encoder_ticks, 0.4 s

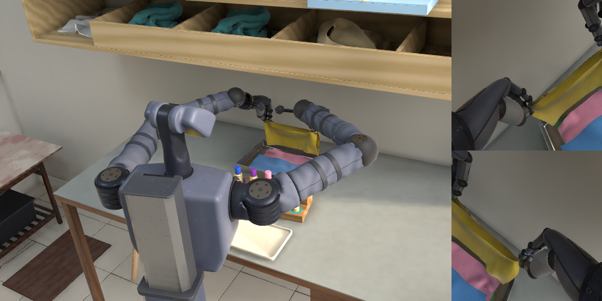R joints 106 52 -102 97 50 -63 66, 674 -297 169, 28 -10 -95, 94 -17 29, 0, tips 16 34 123, 23 45 124, 6 42 122, -10 43 56, -22 41 51. L joints 95 3 -90 54 64 -46 35, 743 -89 164, 28 -10 -96, -85 44 -29, 0, tips 19 -39 123, 26 -50 125, 5 -39 121, -10 -43 56, -22 -42 51. Torso joints 572. Base. Camera -1021 -513 1128, 81 28 -52, 27 -96 -10
3249,2643,887,3152,2617,1330,2800,0,16,34,123,23,45,124,6,42,122,-10,43,56,-22,41,51,3131,2078,1024,2663,2780,1521,2447,0,19,-39,123,26,-50,125,5,-39,121,-10,-43,56,-22,-42,51,572,0,0,2048

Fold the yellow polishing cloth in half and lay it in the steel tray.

3201,2643,875,3150,2547,1367,2847,0,20,69,106,17,29,116,4,30,114,-10,43,56,-21,41,51,3100,2072,991,2653,2740,1575,2482,0,20,-71,106,19,-34,117,4,-29,114,-10,-44,55,-21,-41,51,573,0,0,2048
